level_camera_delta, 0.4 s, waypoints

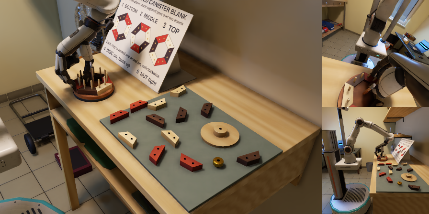R -287 616 1039, 6 99 -15, -94 0 -35, 21, tips 22 44 176, 34 87 178, 8 87 177, -14 61 80, -31 59 72. Base. Camera 661, 1 57 82, 100 -2 0

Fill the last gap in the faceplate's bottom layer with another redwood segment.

R500498500500500500502t500499500i500502500m500502500r500500500l501500500 B500500500
